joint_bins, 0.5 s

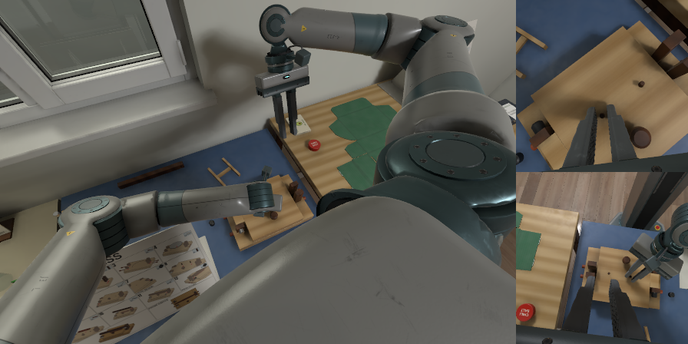R joints 70 70 -70 117 -74 106 64, 396 -390 350, -41 10 -91, 25 97 0, 23. L joints 59 -14 -112 94 39 -74 75, 359 -265 81, 24 -24 -94, -71 -70 0, 17. Torso joints 846. Base. Head -39 57. Camera 109 -48 818, 42 -34 -84, -63 -78 0

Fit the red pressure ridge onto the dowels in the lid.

128 128 128 128 128 128 128 45 143 133 138 155 140 111 136 33 128 128 128 128 128 128
